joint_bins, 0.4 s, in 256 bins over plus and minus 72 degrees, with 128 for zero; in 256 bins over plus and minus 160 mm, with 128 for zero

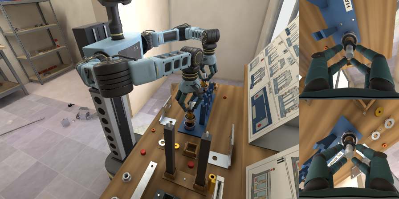R joints 106 33 -101 104 -78 84 26, 445 -90 125, 1 0 -100, -74 -68 0, 29, tips 18 -22 132, 19 23 132, -19 14 129, -19 -13 129. L joints 93 53 -86 106 -87 95 -144, 462 213 126, 0 0 -100, -95 31 0, 29, tips 18 22 131, 19 -23 132, -19 -11 128, -19 10 127. Torso joints 619. Base. Camera 584 -653 543, -43 72 -55, 89 45 -10

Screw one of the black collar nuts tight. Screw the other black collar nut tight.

126 133 131 131 126 130 45 79 128 128 127 128 127 128 128 132 129 128 123 129 132 130 124 134 130 126 214 78 128 128 128 128 128 128 128 122 130 128 134 130 127 128 128 128
